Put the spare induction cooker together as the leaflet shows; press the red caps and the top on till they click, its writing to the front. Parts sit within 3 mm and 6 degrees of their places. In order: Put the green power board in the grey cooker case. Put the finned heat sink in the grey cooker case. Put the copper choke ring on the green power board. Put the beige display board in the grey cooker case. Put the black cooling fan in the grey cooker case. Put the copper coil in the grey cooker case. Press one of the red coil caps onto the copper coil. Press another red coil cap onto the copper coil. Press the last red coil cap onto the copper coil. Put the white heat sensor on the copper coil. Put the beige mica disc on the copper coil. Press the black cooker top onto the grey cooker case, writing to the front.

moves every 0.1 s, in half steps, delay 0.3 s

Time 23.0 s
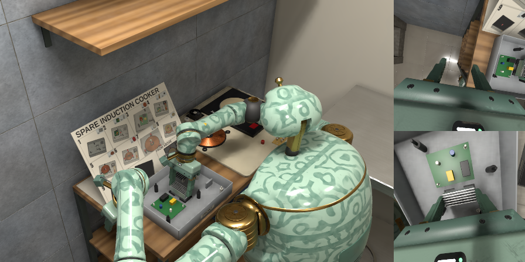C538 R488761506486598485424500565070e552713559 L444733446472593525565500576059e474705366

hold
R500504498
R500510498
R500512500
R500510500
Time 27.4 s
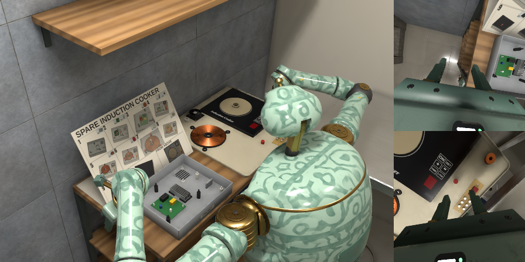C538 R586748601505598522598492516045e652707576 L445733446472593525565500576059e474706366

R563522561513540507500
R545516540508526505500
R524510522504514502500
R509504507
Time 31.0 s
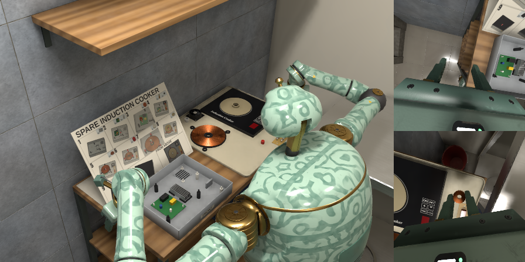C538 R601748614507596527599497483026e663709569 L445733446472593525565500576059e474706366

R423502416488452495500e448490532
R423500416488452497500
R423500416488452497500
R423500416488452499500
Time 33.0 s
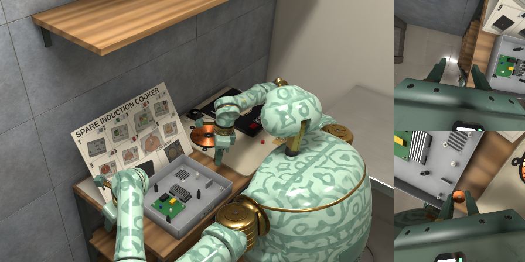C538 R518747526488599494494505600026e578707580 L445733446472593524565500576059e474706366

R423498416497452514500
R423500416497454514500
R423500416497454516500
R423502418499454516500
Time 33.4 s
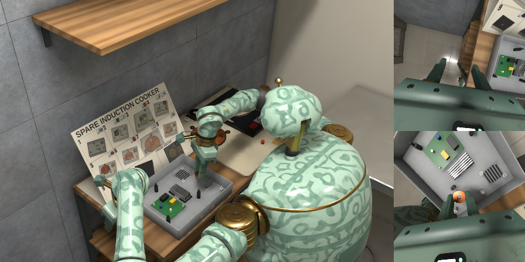C538 R502747508485598488459505591026e561706569 L445733446472593524565500576059e474706366

R430512423499458516500
R452540448499472512500e470534452
R478564476499488508500
R493562493498496504500
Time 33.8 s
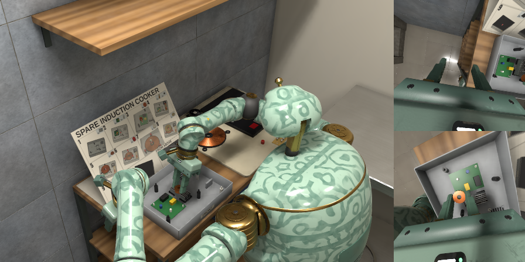C538 R485747491481596481430501572026e548706554 L444733446472593524565500576059e474706366

R500544498
R502522498
hold
hold
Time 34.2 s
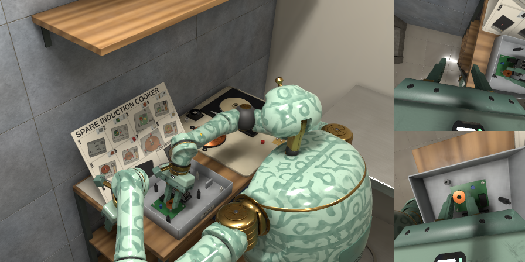C538 R480759486479595478424498565026e544713548 L445733446472593524565500576059e474705366

hold
R498504500
R498508500
R500510500
R500512502
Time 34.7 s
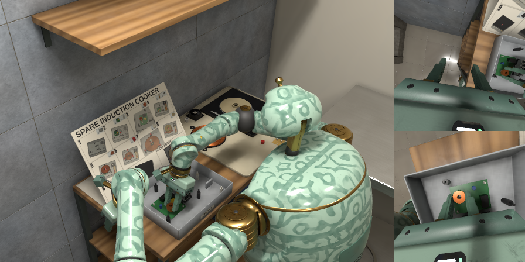C538 R480761486479595478424498565026e544715548 L444733446472593525565500576059e474705366

R500512502
R502510500
R502506498
hold
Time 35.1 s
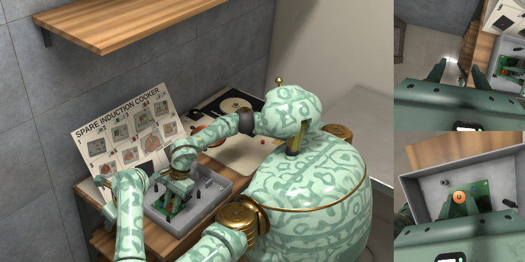C538 R480764486479595478424498565026e544716548 L444733446472593525565500576059e474705366

hold
R500500500500500500510
hold
hold
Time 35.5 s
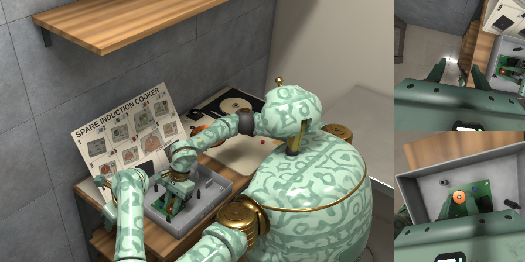C538 R480765486479595479424498565026e544717548 L445733446472593525565500576059e474705366

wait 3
R502480500
R502456500
R504430504
R511418511502500498500
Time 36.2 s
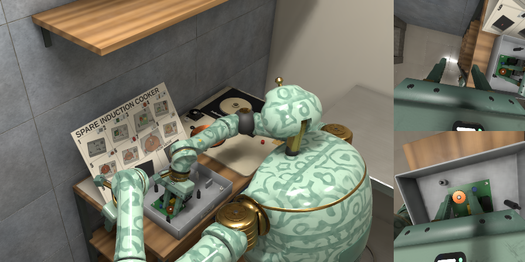C538 R480765486479595479424498565036e544717548 L444733446472593525565500576059e474705366

R535432533502498498500
R561462557504498498500
R576484574504498496500e554494574
R580496576504498496500e562502575
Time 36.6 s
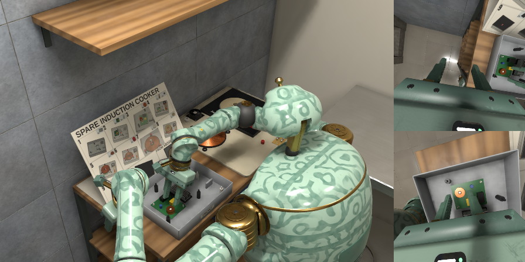C538 R481751487479596479424498565036e545709549 L444733446472593525565500576059e474705366

R580500576504498496500e568502571
R580500576506498496500e571498564
R582500576505498494500
R583502578505498494497
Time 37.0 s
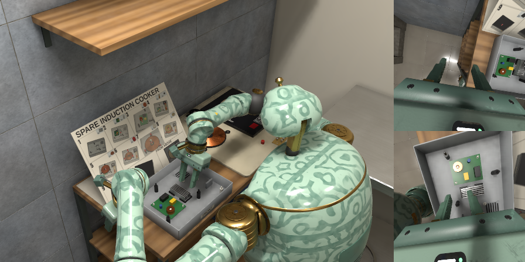C538 R496746501481596481423498564036e556706563 L445733446472593525565500576059e474705366

R581502578
R580502576504500496500
R580500576505498494500
R580500576505498494500
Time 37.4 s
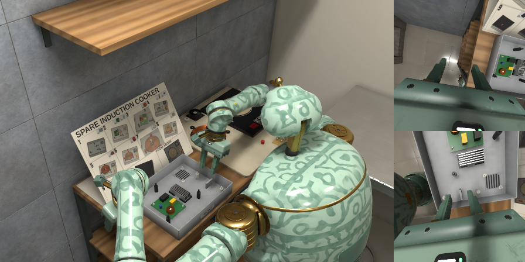C538 R513746517484597484422498563035e573705577 L444733446472593525565500576059e474705366

R580502576506498496500
R581502578506498496500
R581500578
R580500576503500494500
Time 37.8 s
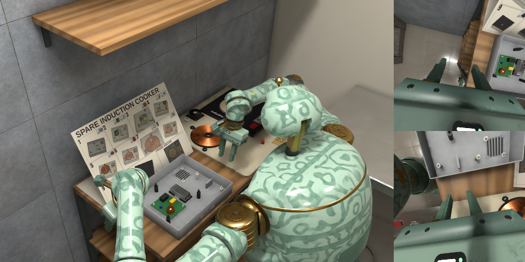C538 R530746534487598487422498562033e594704585 L444733446472593525565500576059e474705366

R580502576505498494500
R583502578506498496500
R583504578506498496500
R581506578506498496497
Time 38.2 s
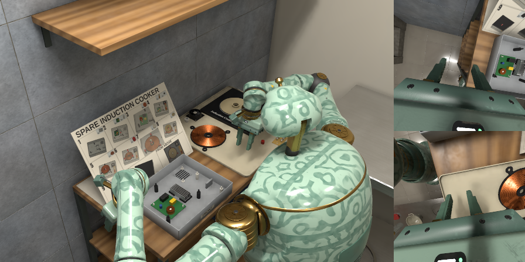C538 R547746550490599490421498561033e618703587 L445733446472593525565500576059e474705366

R578510576505498494500
R581512578
R581516578506500496500
R580520576506500496500
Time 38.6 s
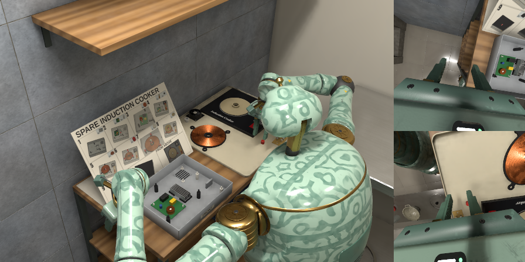C538 R565747566492599493420498560032e639704582 L445733446472593525565500576059e474705366

R578524574505498494500
R574526570
R561522557504500496500
R543516539504500496500
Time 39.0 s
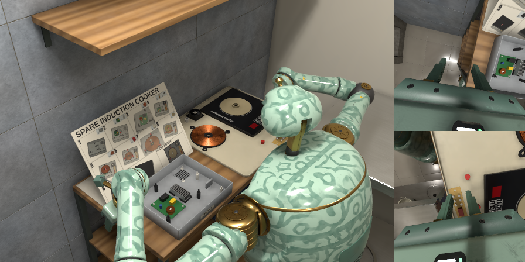C538 R582750582495600496420499560030e655707575 L445733446472593525565500576059e474705366

R522508520
hold
hold
R502500500
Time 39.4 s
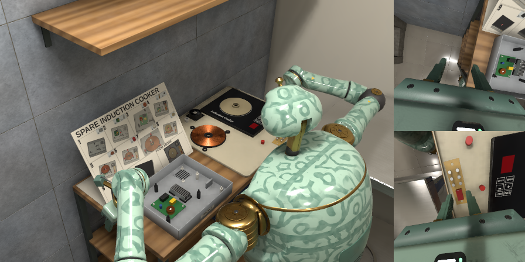C538 R594754594498600497419500559030e662709569 L445733446472593525565500576059e474705366

R502504500
R502518500
R504534500
R504540502
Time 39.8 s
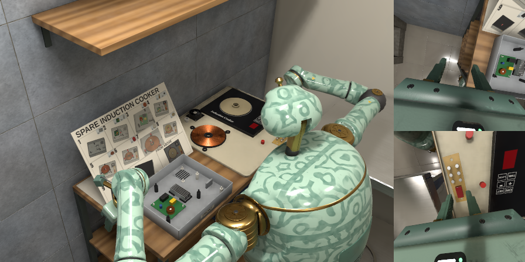C538 R595755595498600498419500559030e663709569 L445733446472593525565500576059e474705366

R504538500
R502532500
R500528500
R500516500
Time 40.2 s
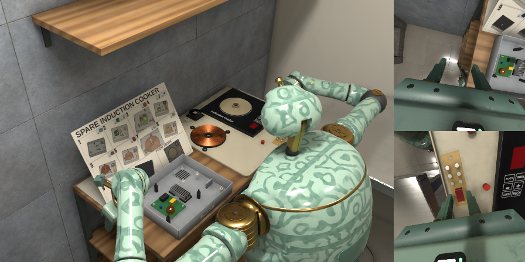C538 R596762596499600498419500559030e663710569 L445733446472593525565500576059e474705366

hold
hold
R500500500500498500470
hold
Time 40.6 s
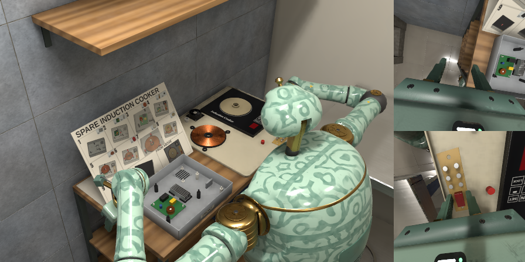C538 R596767596498600498419500559030e664710568 L445733446472593525565500576059e474705366

R502500498500500500500
hold
hold
R500500500
